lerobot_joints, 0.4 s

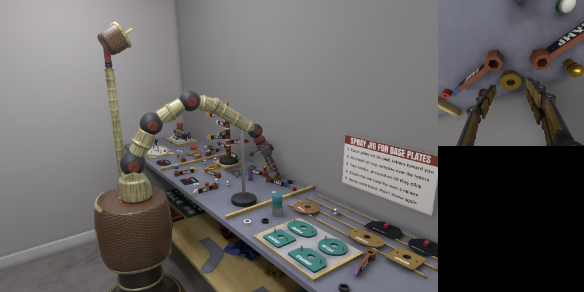R joints -2 30 24 71 -8 30 17, 834 7 52, 43 -6 -90, 15 99 1, 63. Torso joints 85. Base. Camera 23 -1661 761, 26 92 -28, 96 -29 -5
{"j1.pos": -1.8, "j2.pos": 30.0, "j3.pos": 23.5, "j4.pos": 71.2, "j5.pos": -8.2, "j6.pos": 30.0, "j7.pos": 16.6, "grip.pos": 48, "t1.pos": 85.0, "forward.pos": 0.0, "left.pos": 0.0, "turn_left.pos": 0.0}

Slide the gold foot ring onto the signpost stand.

{"j1.pos": -1.7, "j2.pos": 32.1, "j3.pos": 24.3, "j4.pos": 70.3, "j5.pos": -8.7, "j6.pos": 27.9, "j7.pos": 17.0, "grip.pos": 48, "t1.pos": 85.0, "forward.pos": -0.1, "left.pos": 0.2, "turn_left.pos": 0.0}
